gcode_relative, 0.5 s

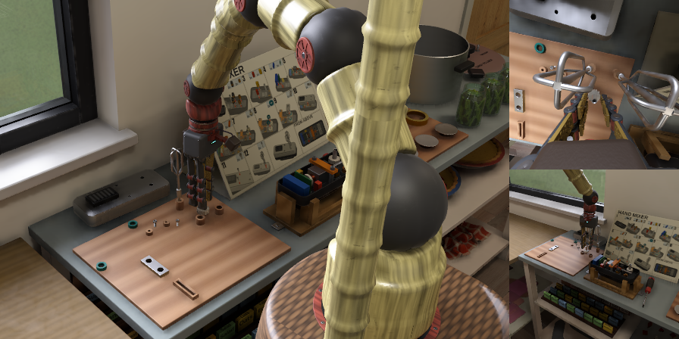R 655 -273 69, -4 4 -100, 18 -98 -5, 28. Base. Camera -300 695 1038, 53 -64 -55, -75 -66 5

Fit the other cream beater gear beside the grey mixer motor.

G91 G1 X0.0 Y0.0 Z0.0 A0.0 B0.0 C0.0 S6.7
